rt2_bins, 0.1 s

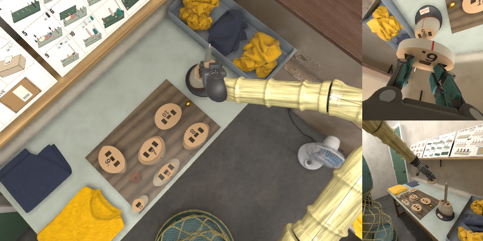R 774 -398 422, 62 -25 -74, 37 93 0, 47. Base. Camera 375 -90 1452, 24 -11 -97, -43 -90 -1

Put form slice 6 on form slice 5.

0 136 122 131 127 129 150 170 128 128 128
